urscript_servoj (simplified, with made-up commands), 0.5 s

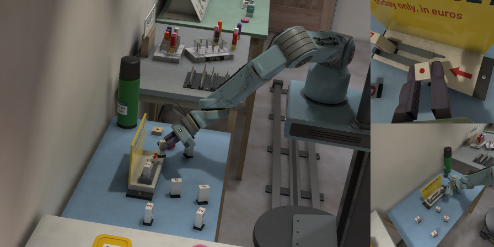R joints -71 69 -41 107 5 -47 -118, 552 407 94, 71 43 -56, 51 -86 -1, 14. Torso joints 528. Camera 281 2031 1053, 11 -88 -47, -98 -18 9
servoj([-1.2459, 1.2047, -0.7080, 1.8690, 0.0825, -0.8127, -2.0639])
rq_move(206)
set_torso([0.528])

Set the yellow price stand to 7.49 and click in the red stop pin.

servoj([-1.3728, 1.2847, -0.8339, 1.7636, 0.2591, -0.3649, -2.0739])
rq_move(230)
